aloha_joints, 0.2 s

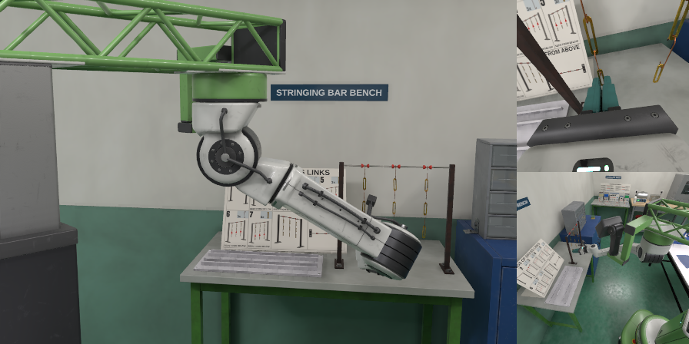R joints 49 60 -106 87 -31 -10 -87, 985 135 930, 77 58 -26, 60 -80 0, 7. Torso joints 429. Base. Camera -325 -743 1337, 69 71 -14, 71 -70 0
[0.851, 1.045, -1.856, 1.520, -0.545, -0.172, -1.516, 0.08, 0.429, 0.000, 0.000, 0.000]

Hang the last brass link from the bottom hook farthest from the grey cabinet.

[0.851, 1.030, -1.849, 1.509, -0.554, -0.163, -1.522, 0.00, 0.429, 0.000, 0.000, 0.000]
